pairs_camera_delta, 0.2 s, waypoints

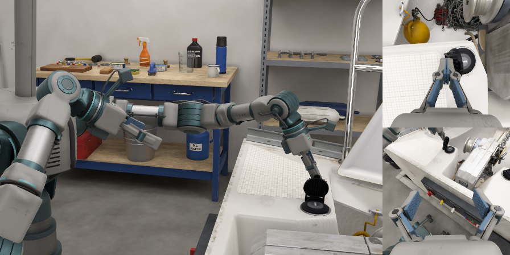R -89 19 976, 76 40 51, 41 30 -86, 96. L 343 135 1239, 44 89 12, -32 28 -91, 0. Base. Camera 1209, 1 -96 -29

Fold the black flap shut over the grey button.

R: position x=+0 y=+0 z=+0 rotation rx=+0.0 ry=+0.0 rz=-0.1 | L: position x=-10 y=+30 z=-40 rotation rx=+0.0 ry=-0.1 rz=+0.1 grip=+1 | base forward=+0 left=+0 turn_left=+0.0
